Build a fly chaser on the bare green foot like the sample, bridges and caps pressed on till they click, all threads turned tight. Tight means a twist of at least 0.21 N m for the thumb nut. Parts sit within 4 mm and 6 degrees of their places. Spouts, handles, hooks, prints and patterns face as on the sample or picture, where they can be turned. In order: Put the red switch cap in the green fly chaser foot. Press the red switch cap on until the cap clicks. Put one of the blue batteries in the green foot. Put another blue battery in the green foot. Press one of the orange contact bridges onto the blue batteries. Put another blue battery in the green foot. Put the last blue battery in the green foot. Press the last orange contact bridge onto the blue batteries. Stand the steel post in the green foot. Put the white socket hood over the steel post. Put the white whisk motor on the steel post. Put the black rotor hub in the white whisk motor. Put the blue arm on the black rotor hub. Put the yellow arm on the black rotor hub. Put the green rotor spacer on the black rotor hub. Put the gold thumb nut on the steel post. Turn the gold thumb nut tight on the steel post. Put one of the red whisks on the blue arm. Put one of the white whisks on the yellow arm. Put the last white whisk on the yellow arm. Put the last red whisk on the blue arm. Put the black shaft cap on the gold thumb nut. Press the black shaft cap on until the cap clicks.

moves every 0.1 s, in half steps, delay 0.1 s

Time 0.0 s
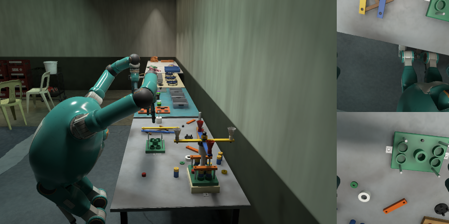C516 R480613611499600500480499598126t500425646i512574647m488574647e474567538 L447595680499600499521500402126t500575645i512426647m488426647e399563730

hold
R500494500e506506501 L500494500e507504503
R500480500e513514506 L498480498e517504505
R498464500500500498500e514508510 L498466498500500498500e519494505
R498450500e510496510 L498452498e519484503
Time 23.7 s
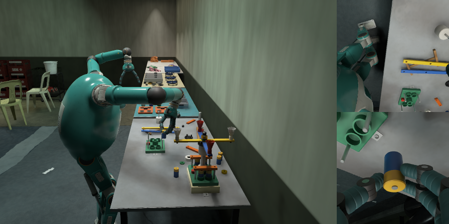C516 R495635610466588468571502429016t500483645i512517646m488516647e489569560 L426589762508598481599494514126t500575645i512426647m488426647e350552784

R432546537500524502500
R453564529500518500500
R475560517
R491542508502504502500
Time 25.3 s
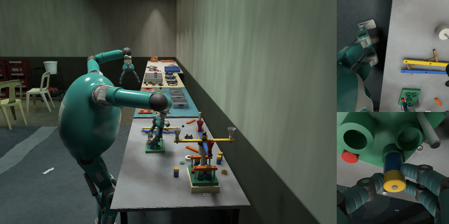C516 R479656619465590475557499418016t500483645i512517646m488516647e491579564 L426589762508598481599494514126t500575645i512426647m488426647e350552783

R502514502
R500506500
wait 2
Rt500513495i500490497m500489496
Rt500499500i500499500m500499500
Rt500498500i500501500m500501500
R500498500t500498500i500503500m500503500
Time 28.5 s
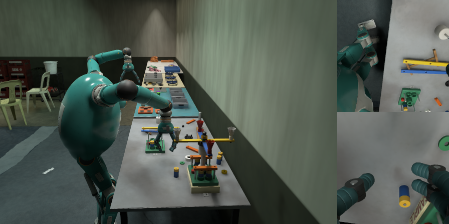C516 R501647571502598478595506532045t500469645i512530646m488531647e457557533 L426589762508598481599494514126t500575645i512426647m488426647e350552783

R518504456505466505500
R520504456505464505500
R521504458505464505500
R519504458503466506500
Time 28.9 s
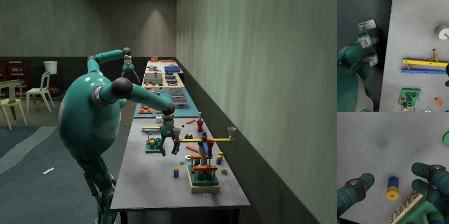C516 R505648561503598482583507556045t500469645i512530646m488531647e452554532 L426589762508598481599494514126t500575645i512426647m488426647e350552783

R519506458503466506500
R521508458503464506500
R523512451503464504500
R525516449503468504500
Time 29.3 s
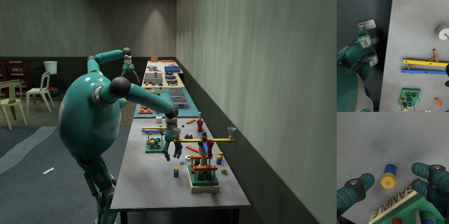C516 R510649552503599486565509576045t500469645i512530646m488531647e450554531 L426589762508598481599494514126t500575645i512426647m488426647e350552783

R519522458501480504500
R511524473500490502500
R506514487
hold
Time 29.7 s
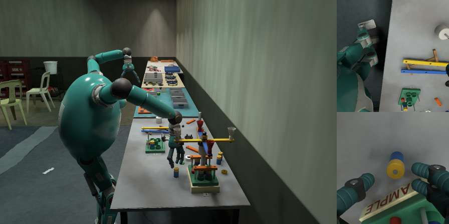C516 R513654543503599487554509584045t500469645i512530646m488531647e452555531 L426589762508598481599494514126t500575645i512426647m488426647e350552783

R500500500
hold
R500502502t500503500i500496500m500496500
R500508502t500504500i500495500m500495500
R500516502m500495500
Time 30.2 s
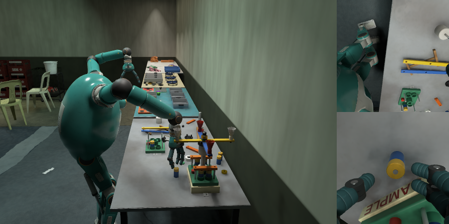C516 R513655544503599487554509584040t500471645i512528646m488528647e452556531 L426589762508598481599494514126t500575645i512426647m488426647e350552783

R502524500t500504500i500495500m500495500
R502530500t500504500i500496500m500495500
R502526500t500504500i500496500m500495500
R502518498t500504500i500496500m500495500
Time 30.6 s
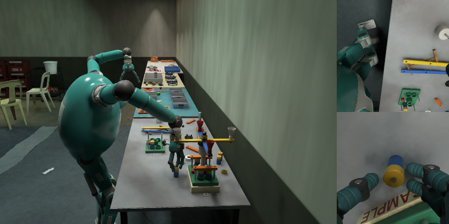C516 R513660544503599487554509584032t500475645i512524646m488524647e454557532 L426589762508598481599494514126t500575645i512426647m488426647e350552783

Rt500504500i500496500m500495500
Rt500504500i500496500m500495500
R500500500t500504500i500496500m500495500
Rt500504500i500496500m500495500
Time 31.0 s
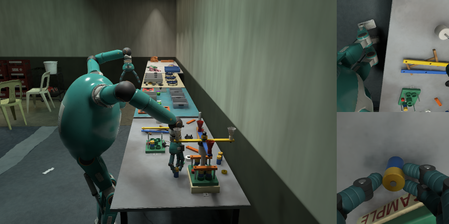C516 R514661543503599487554509584022t500479645i512519646m488518647e455558532 L426588762508598481599494514126t500575645i512426647m488426647e350552783

Rt500499500i500496500m500494500
Rt500504499i500497499m500496499
R498498500t500515494i500490496m500490495
R499486504t500525489i500484493m500484492
R496470511t500526487i500482492m500482491
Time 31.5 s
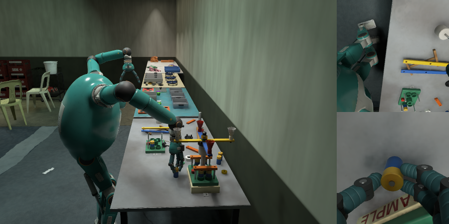C516 R513661543503599487554509584018t500480645i512517646m488515647e455558532 L426589762508598481599494514126t500575645i512426647m488426647e350552783

R488456535500496500500t500525488i500481492m500481492
R479448561498494500500
R472450578498492500500t500523489i500480492
R469458585500490500500
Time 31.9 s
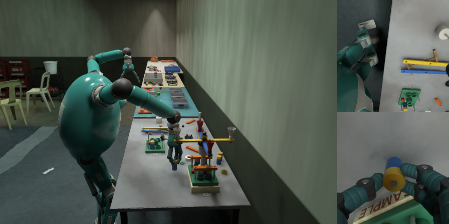C516 R511653551503599487552510585016t500483644i512517646m488515646e452555532 L426588762508598481599494514126t500575645i512426647m488426647e350552783

R470464589502488500500
R468468591500488500500
R468470591500488500500
R468470591500490502500
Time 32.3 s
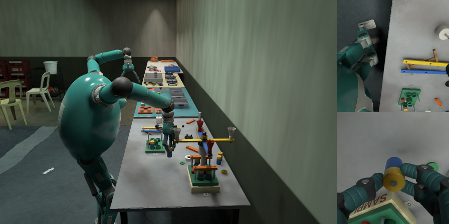C516 R504644571505599487545509589016t500483644i512517646m488515646e452554532 L426588762508598481599494514126t500575645i512426647m488426647e350552784

R468470591500490502500
R468472591500488500500
R468476591500488500500e554516529
R467482594502490502500
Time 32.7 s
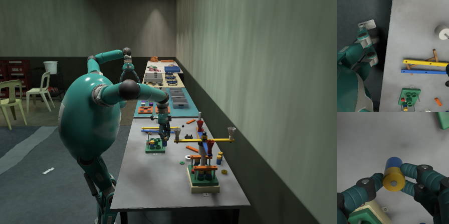C516 R497637593506599487536510593016t500483644i512517646m488515646e464559537 L426588762508598481599494514126t500575645i512426647m488426647e350552784

R468494593500490500500
R468512589500488500500
R475540574502490500500
R484562554502492502500
